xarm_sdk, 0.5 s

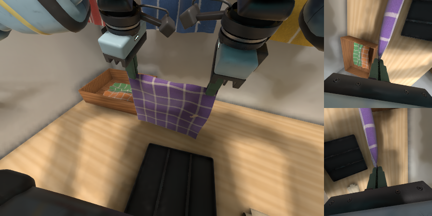R 465 -53 280, 26 4 -97, 96 -11 25, 2. L 495 161 284, 26 14 -96, -96 12 -25, 2. Base. Head 12 45. Camera 216 16 445, 69 15 -71, 21 -98 0
right.set_servo_cartesian([465.3, -53.2, 280.2, 165.3, -3.6, 84.5])
right.set_gripper_position(19)
left.set_servo_cartesian([494.8, 160.6, 283.5, -165.4, 9.3, -94.7])
left.set_gripper_position(19)
base.move(0.0, 0.0, 0.0)
head.move(12.1, 44.9)

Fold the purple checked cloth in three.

right.set_servo_cartesian([464.6, -52.3, 280.5, 165.2, -3.4, 84.5])
right.set_gripper_position(0)
left.set_servo_cartesian([494.1, 161.5, 283.8, -165.3, 9.2, -94.8])
left.set_gripper_position(0)
base.move(2.9, -0.9, -2.1)
head.move(12.0, 45.0)
